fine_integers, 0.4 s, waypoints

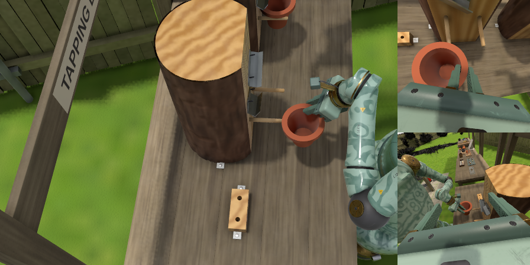R 464 -96 532, -17 91 -37, 98 20 5, 110. L 382 92 186, 57 -9 -81, -15 -99 0, 17. Base. Camera 320 789 1384, 25 -41 -88, -95 -28 -14
46425,-9569,53240,-12829,-16320,-9211,11000,38210,9211,18588,29368,-2208,9418,1722,0,0,0

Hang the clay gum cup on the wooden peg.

46399,-9591,53238,-12825,-16317,-9222,11000,39743,2819,19445,28232,-5126,9514,0,-3,-6,-3
